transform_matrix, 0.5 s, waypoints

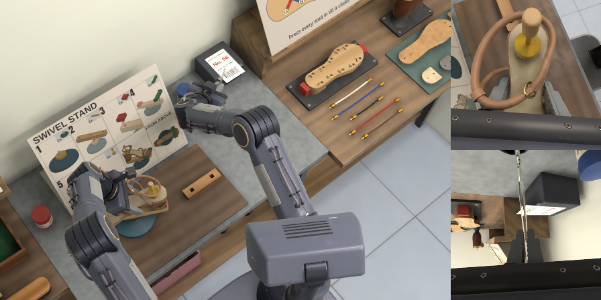R 681 -401 949, 36 -78 -52, 91 42 0, 4. L 528 11 927, -21 -46 -86, -90 43 0, 50. Base. Camera -161 325 2590, 35 -32 -88, -62 -78 4
right matrix: -0.214 0.908 0.362 0.681 0.470 0.420 -0.776 -0.401 -0.856 0.004 -0.516 0.949; gripper: 0.004
left matrix: -0.369 -0.905 -0.212 0.528 -0.782 0.426 -0.456 0.011 0.502 -0.002 -0.865 0.927; gripper: 0.050
base: 0.000 0.000 0.000

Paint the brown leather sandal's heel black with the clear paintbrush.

right matrix: -0.246 0.936 0.251 0.674 0.591 0.351 -0.727 -0.381 -0.769 -0.030 -0.639 0.984; gripper: 0.000
left matrix: -0.359 -0.909 -0.213 0.528 -0.788 0.417 -0.453 0.011 0.501 0.006 -0.866 0.926; gripper: 0.032
